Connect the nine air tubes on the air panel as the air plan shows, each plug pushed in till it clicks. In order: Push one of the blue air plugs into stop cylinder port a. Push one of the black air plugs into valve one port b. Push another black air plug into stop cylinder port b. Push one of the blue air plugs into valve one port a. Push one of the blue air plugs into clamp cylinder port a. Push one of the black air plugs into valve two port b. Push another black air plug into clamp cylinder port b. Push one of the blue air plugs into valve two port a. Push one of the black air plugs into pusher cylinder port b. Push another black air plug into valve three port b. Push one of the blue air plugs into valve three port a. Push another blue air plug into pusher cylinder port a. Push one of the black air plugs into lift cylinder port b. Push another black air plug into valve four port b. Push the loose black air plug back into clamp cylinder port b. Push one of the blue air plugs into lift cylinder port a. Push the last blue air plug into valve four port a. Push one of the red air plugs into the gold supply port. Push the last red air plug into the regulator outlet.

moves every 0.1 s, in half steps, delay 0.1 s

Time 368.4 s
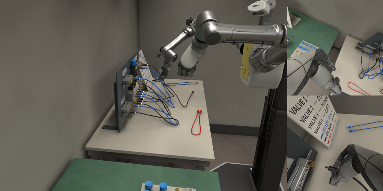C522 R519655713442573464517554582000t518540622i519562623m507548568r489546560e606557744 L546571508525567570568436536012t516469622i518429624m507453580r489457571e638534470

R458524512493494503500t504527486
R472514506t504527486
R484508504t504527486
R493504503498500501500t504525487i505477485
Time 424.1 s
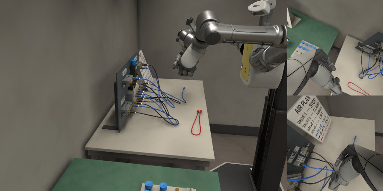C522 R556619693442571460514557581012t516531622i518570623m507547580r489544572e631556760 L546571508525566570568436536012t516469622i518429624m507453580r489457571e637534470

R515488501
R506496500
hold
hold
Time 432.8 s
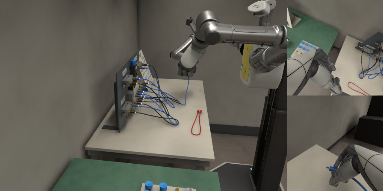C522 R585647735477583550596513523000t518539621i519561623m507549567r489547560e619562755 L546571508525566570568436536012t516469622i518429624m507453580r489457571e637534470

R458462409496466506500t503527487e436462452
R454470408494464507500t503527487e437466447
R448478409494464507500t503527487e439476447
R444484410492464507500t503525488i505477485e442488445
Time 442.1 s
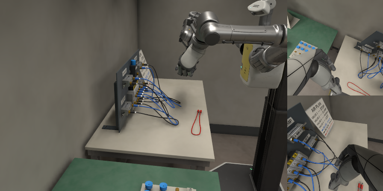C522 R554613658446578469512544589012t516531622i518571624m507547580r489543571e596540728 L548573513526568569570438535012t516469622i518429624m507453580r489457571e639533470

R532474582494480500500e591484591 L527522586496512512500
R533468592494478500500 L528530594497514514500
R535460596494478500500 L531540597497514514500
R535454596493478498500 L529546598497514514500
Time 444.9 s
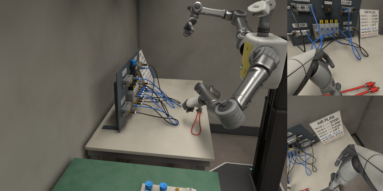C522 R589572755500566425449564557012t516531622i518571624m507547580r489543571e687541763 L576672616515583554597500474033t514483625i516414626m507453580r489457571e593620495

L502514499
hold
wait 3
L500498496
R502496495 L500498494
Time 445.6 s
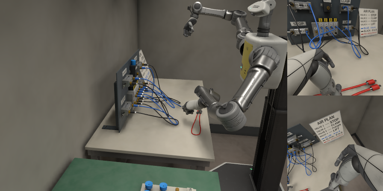C522 R589571755500566425449564557012t516531622i518571624m507547580r489543571e687541763 L576673616514583554597500474035t514485626i516413628m507453580r489457571e593621495

hold
R502496495
hold
hold
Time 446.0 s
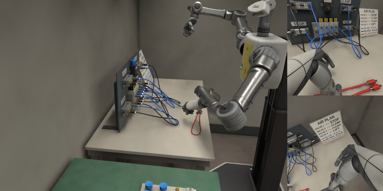C522 R589571754500566425449564557012t516531622i518571624m507547580r489543571e687541763 L576673616514583554597500474035t514485626i516413628m507453580r489457571e593620495

L506508510501504504500
L513516523503510507500
L519524533504514509500e518540523
L521528537504514511500e529552525
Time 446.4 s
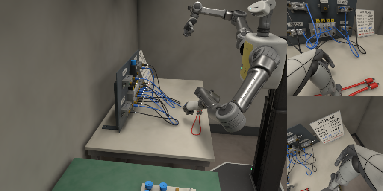C522 R589571755500566425449564557012t516531622i518571624m507547580r489543571e687540763 L579677621514583554594505467035t514485626i516413628m507453580r489457571e595625497

L515528528504508509500e533550519
L507526512502504506500e531540509
L503522501e527528504
L500520500e519522504
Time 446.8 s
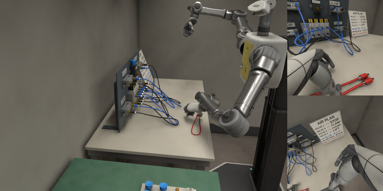C522 R590571755500566425449564557012t516531622i518571624m507547580r489543571e687540763 L580682624513583554593509464035t514485626i516413628m507453580r489457571e601633500

L488512502e507514508
L478506504e502510510
L474500506e498508511
L472500506e492504514
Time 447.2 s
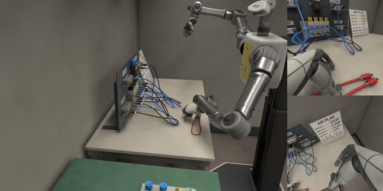C522 R590571755500566425449564557012t516531622i518571624m507547580r489543571e687540763 L576684626513583555593509464036t513485626i516413628m507453580r489457571e602636502

L471500507e484498515
L471498507e479494512
L474494506e481492512
L482486505t500499500i500501499
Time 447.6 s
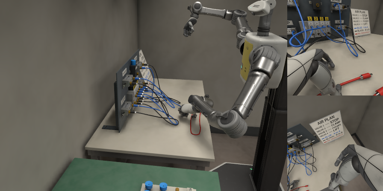C522 R589571755500566425449564557012t516531622i518571624m507547580r489543571e687540763 L570684627513583555593509464036t513485626i516413628m507453580r489457571e598635504

L497472503500500500500
L510464505500502500500t501498498i500501499
L521468511499504496500t501496496i500504496
L527476520498508494500t501495497i500506497
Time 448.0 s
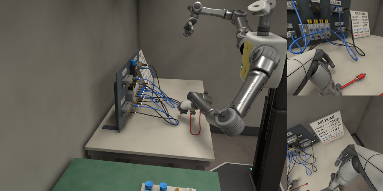C522 R590571754500566425449564557012t516531622i518571624m507547580r489543571e687540763 L571678629515583554593508463032t514483624i516415626m507453580r489457571e596633505

L531478525497510493500t502492498i501509498
L533482526496512491500t501492500i500505500
L530484523497510493500t501493500i501505500
L523488515498508494500i501505500
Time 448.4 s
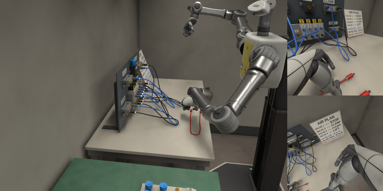C522 R589571755500566425449564557012t516531622i518571624m507547580r489543571e687540763 L578674635524583550590501456018t516473623i517424624m507453580r489457571e591632510

L513492506t501496500i501505500
Lt500498499i500503499
L502498499t501489497i501511496m500500498r500500498
Lt500499500i500501500m500499500r500500501
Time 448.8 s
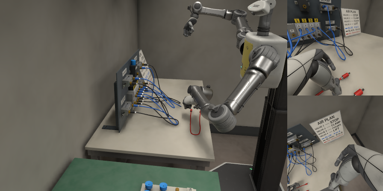C522 R589571754500566425449564557012t516531622i518571624m507547580r489543571e687540763 L579673636525583550589500454008t517467621i518432622m507453579r489457570e589631511

Lt500493498i501507498m500500499r500500499
Lt499504501i499496502m500500502r500500501
L501504504500498500500m500500501
L504514516500492500500
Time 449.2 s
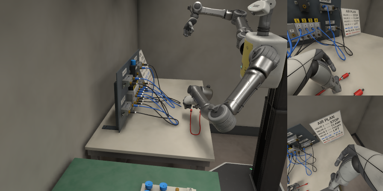C522 R589571755500566425449564557012t516531622i518571624m507547580r489543571e687540763 L579674636525583550589500455010t517468621i518431623m507453580r489457571e589632511

L509524529500486500500
L511532539500482500500
L510534537500484500500
L508532527501488502500
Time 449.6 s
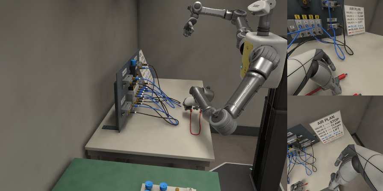C522 R590571755500566425449564557012t516531622i518571624m507547580r489543571e687540763 L580681644520583552594500465012t516470622i518429624m507453580r489457571e595642520

L506528515501492502500
L505524507
L503520501
L502516499e510512505
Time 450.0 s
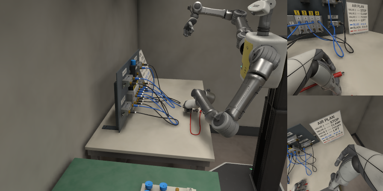C522 R589571754500566425449564557012t516531622i518571624m507547580r489543571e687540763 L581686646518583553595500468012t516470622i518429624m507453580r489457571e598646522

L502510499e510510505
Lt500500501e506506504
Lt500498501i500503501
Lt500497501i500504501
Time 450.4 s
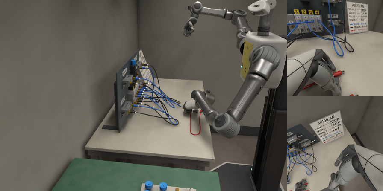C522 R590571754500566425449564557012t516531622i518571624m507547580r489543571e687540763 L581686646518583553595501468011t517469622i518430623m507453580r489457571e600647522

Lt500496501
Li501505500
Lt501496500i501505500
hold
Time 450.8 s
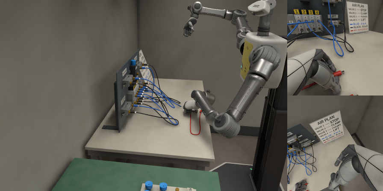C522 R590571754500566425449564557012t516531622i518571624m507547580r489543571e687540763 L581686646518583553595500468005t517465622i519435623m507453580r489457571e600647523

Lt500497501i500504501
Lt500500501i500501500
Lt500497499i500504498m500500498r500500499
Lt500493498i501507496m500500496r500500497
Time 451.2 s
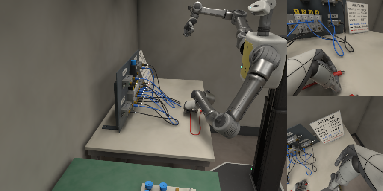C522 R590571755500566425449564557012t516531622i518571624m507547580r489543571e687540763 L581686646518583553595500468003t517464621i519438623m507453579r489457571e600647523

Lt500492498i501508496
Lt500492498m500500497r500500497
Lt500492498i501507497m500500497r500500497
Lt500492498m500500497r500500497
Lt500492498m500500497r500500497
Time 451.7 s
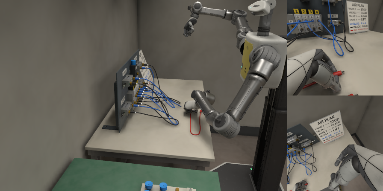C522 R590571754500566425449564557012t516531622i518571624m507547580r489543571e687540763 L581687646518583553595500468002t517464621i519439623m507453574r489456566e600647523

Lt501485495i503514493m500500497r500499497
L501500497t502475490i505522486m500500497r500499497
L501494497t503473488i505524484m500500497
L500484500t503473489m500499497r500499498
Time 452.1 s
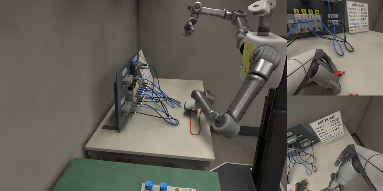C522 R589571755500566425449564557012t516531622i518571624m507547580r489543571e687540763 L581687646518583553595500468000t518462621i520439623m507453571r489456563e600647523

L500466500500496500500t502478492i504520488r500499498
L499448498499492498500t501484495i503515492m500499497r500499497
L495430498497486499500t500489497i502511495m500499498r500499498
L489414498497480497500t501486495i503514493r500499499
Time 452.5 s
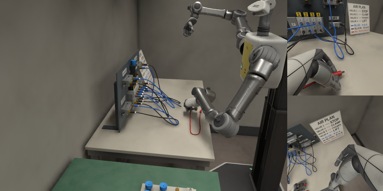C522 R590571755500566425449564557012t516531622i518571624m507547580r489543571e687540763 L580679646516583553596499472001t518462621i519439623m507452568r489454560e597647524

L480404497496474495500t501483493i503517490
L472398494495470493500t502480491i504520488m500500501e465494554
L466398490495468493500t502477490i502522486e461488560
L461404487495466493500t502475488i502524484e441466557
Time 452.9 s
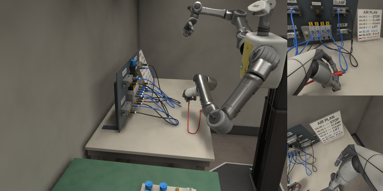C522 R589571755500566425449564557012t516531622i518571624m507547580r489543571e687540763 L575659645509584554599495491001t518462621i521439623m507451567r489454560e591645534

L459414484497460493500t503474488i505525483e421440550
L458424480497456493500t503474487e415426548
L462436480497452493500t503474488e423424549
L467446481498446494500t503474488e425414550
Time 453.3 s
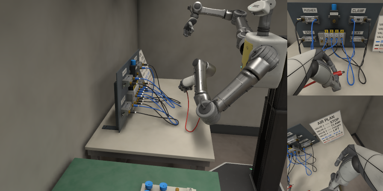C522 R589571755500566425449564557012t516531622i518571624m507547580r489543571e687540763 L566642642498584554597489520000t518462621i520439623m507451568r489454560e575632543

L470454484498444494500t503474488e401354544
L469460482498444494500t503474488e394300541
L464462478498442494500t503474488e416296543
L462466478498440494500t503474488e448332548
